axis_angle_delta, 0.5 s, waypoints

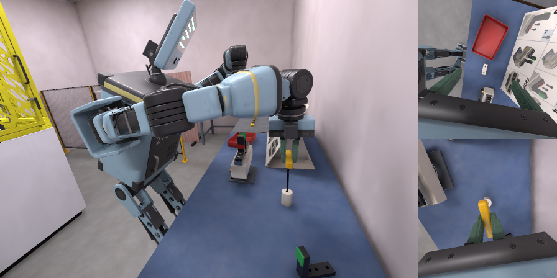R 619 -146 164, 1 2 -100, 100 6 1, 17. L 383 253 272, 0 -1 -100, 100 6 0, 110. Base. Camera 614 -677 430, -39 85 -35, 92 38 -10

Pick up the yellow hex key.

right position: 0.1 0.0 -3.6; gripper: 0.0
left position: 0.0 0.0 0.0
base: 0.0 0.0 0.0
